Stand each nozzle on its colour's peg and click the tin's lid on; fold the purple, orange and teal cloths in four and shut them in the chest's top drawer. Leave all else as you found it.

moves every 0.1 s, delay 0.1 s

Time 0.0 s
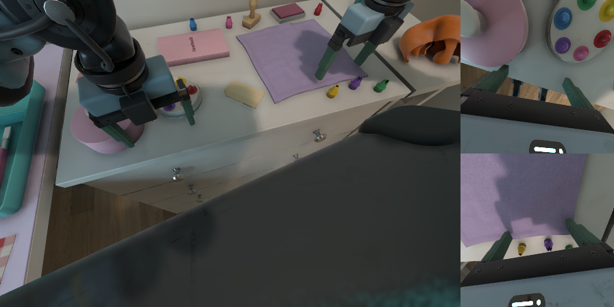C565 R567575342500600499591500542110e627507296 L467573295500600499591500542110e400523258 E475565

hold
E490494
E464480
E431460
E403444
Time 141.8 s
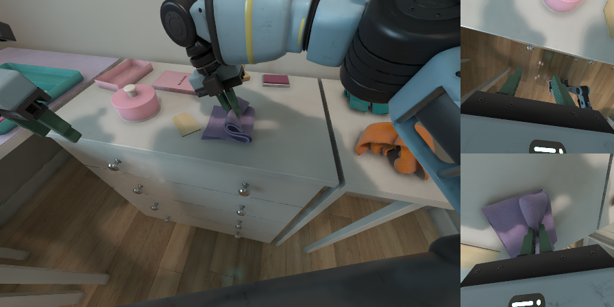C552 R503574341541591493589458484009e546520304 L418561308503599517598501480060e368530245 E492552

hold
hold
hold
R498500501
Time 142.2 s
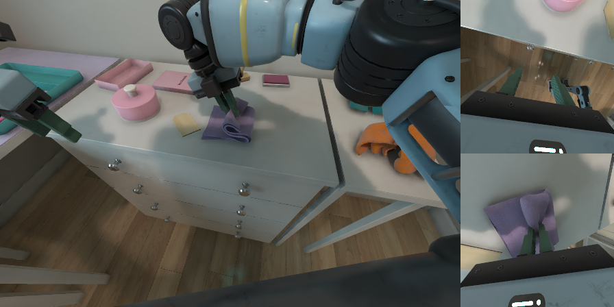C552 R503575341542591493589458484009e545520304 L418561308503599517598501480060e368530245 E492552

R495500501
R494500501
R495500501500500500514
R500499500
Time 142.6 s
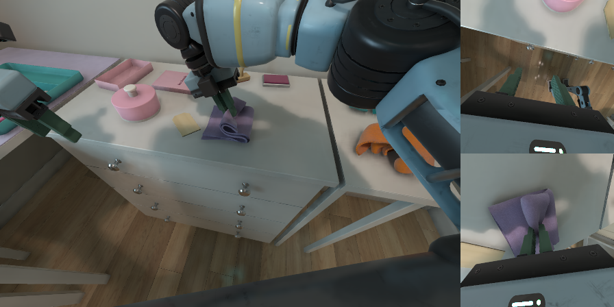C552 R501575342542591493589458484019e543521303 L418561308503599517598501480060e368530245 E492552

R505497499500500500518
R507496498
R507496498500500500514e506491500
R507497499
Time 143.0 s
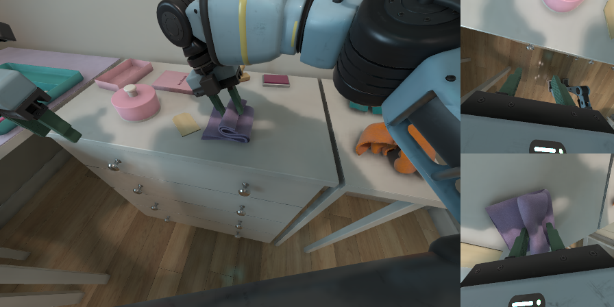C552 R503574341542591493589458484050e546519304 L418561308503599517598501480060e368530245 E492552

R507497499500500501512
R504499499500500504500
R500501500501500507513
R499503501502500511500
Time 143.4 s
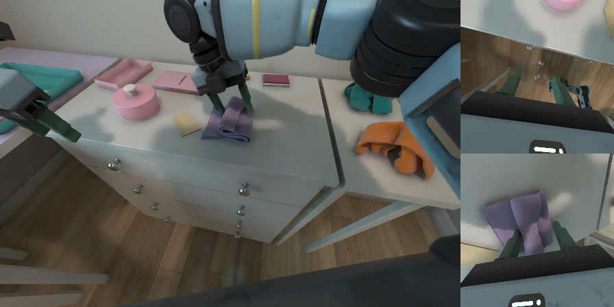C552 R505573341537593494591463484075e551517304 L418561308503599517598501480060e368529245 E492552

R498504500502500514512
R498504500502500515500
R497503500503500516513
R498502501503500515500
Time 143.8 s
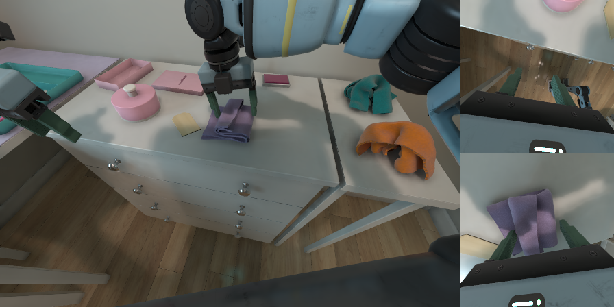C552 R504575341515599497597484483100e564518306 L418561308503599517598501480060e368529245 E492552

R498502501502500512500e522500500
R498502500501500509500
R498501500501500506500
hold
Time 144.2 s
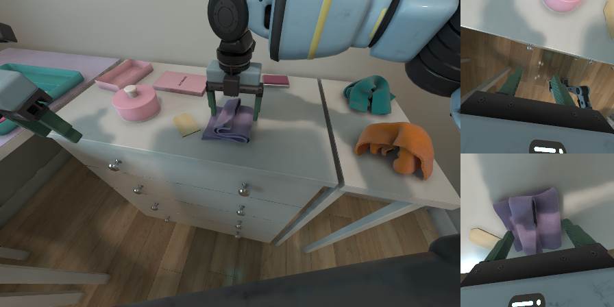C552 R503576341501600499599499483100e571519306 L418562308503599517598501480060e368530245 E492552

R500500500500500501500
hold
hold
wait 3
R497501501
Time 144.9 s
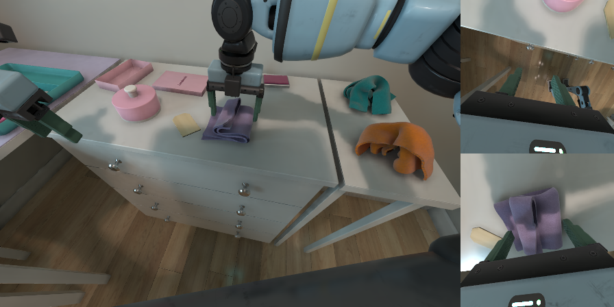C552 R503576341500600499599500483100e572519306 L418561308503599517598501480060e368530245 E492552

R493501502
R489502502
R487502502501500500500
R486502503
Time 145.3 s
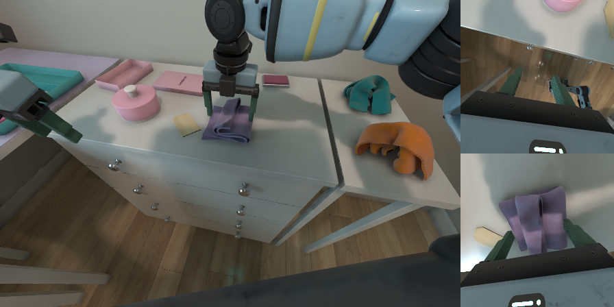C552 R499577342500600500598500483100e568520306 L418561308503599517598501480060e368530245 E492552

R485502503
R485502502
R485502502500500501500
R486501503
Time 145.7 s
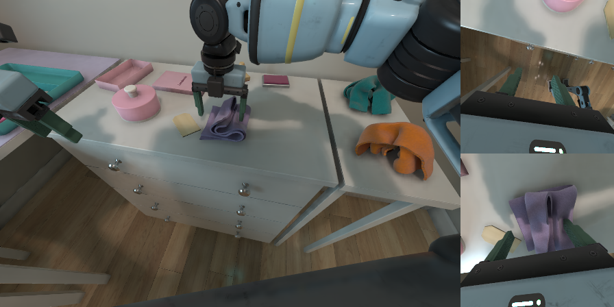C552 R492578343500600500598500483100e561521307 L418561308503599517598501480060e368530245 E492552

R486501503
R486501503
R486502503
R485501502
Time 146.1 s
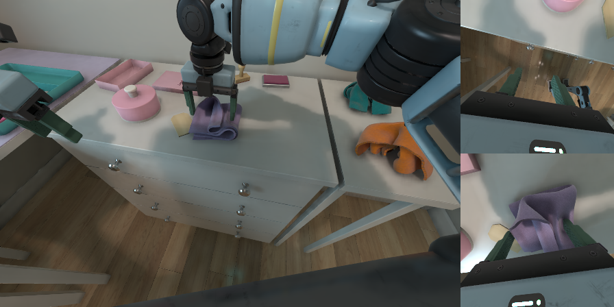C552 R486578344499600500598501483100e554523306 L418561308503599517598501480060e368530245 E492552

R486500502
R487500503
R489501502
R491501501
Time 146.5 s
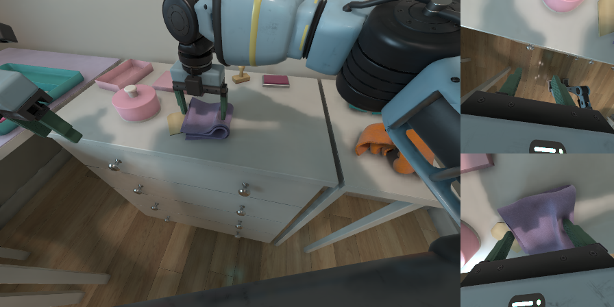C552 R481578345500600500598500483100e548524305 L418561308503599517598501480060e368530245 E492552

R494500501
hold
hold
R500500501
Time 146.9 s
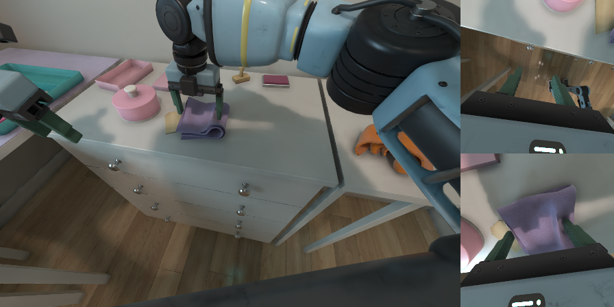C552 R479578345499600500598501483100e546524305 L418561308503599517598501480060e368530245 E492552

hold
hold
R506494499e505493500
R511486498e512487500
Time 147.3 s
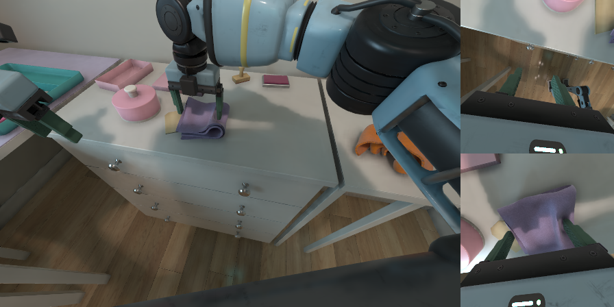C552 R480578345500600500599500483100e546523305 L418561308503599517598501480060e368530245 E492552

R513476497
R513470497500500500490
R515470496500500500460
R519474496
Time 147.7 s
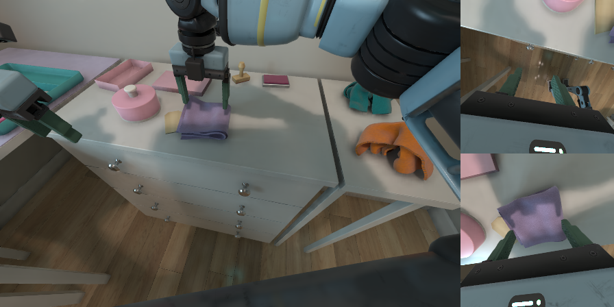C552 R486566344499600501598501483079e553516305 L418561308503599517598501480060e368530245 E492552

R525483494
R531492492e534489499
R534496491e537491498
R535496491
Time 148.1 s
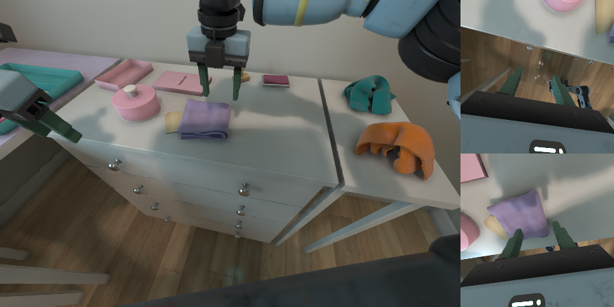C552 R498561341499600501598501483060e567512304 L418561308503599517598501480060e368530245 E492552

R535497491
R536497491
R536497491
R535497491
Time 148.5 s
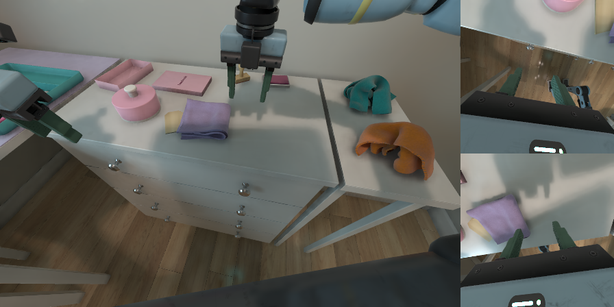C552 R514560337499600501598501483060e583512302 L418561308503599517598501480060e368530245 E492552

R535497491e532498490
R534497491e531497488
R532498491
R528498493
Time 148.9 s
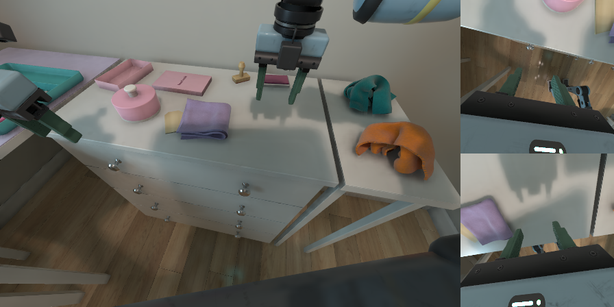C552 R529558333499600500598501482060e597511297 L418561308503599517598501480060e368530245 E492552

R520498495
R513499497
R507499498
hold
